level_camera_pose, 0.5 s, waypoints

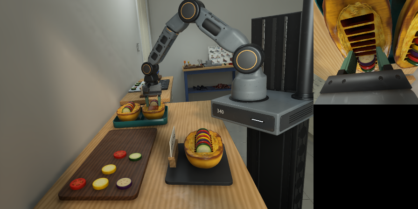R -49 324 1190, -1 100 0, -100 -1 6, 52. Base. Camera 1253, -3 27 96, 100 10 0
R488581547499600500400499506052 B500500500

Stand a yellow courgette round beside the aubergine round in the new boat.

R486574539498600493400499506058
